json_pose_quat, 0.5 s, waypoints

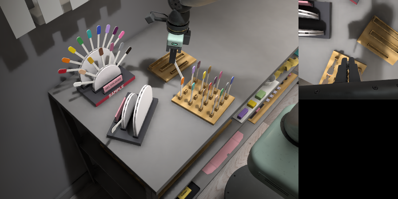R 493 160 157, 7 6 -100, 58 -81 -1, 3. Camera 21 716 793, 48 -44 -76, -71 -70 -4
{"arm": {"position": [0.493, 0.160, 0.157], "rotation": [0.018, -0.951, -0.305, -0.042], "gripper": 0.003}}

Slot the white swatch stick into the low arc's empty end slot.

{"arm": {"position": [0.531, 0.175, 0.149], "rotation": [0.012, -0.991, 0.085, 0.103], "gripper": 0.000}}
